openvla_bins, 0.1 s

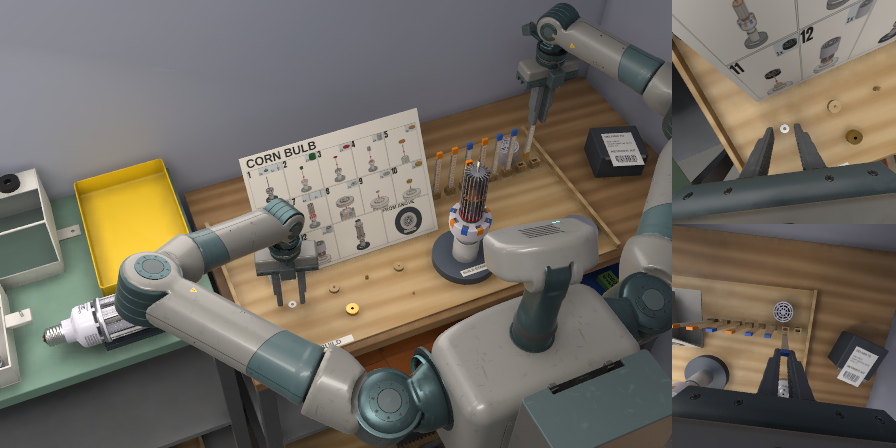R 471 -249 1867, 2 66 75, 94 -26 20, 13. L -99 163 1755, 3 66 75, 99 -10 6, 37. Base. Camera 1468, -2 -65 -76

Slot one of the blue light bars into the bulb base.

121 130 112 129 143 145 17 128 128 128 128 128 128 74 128 128 128
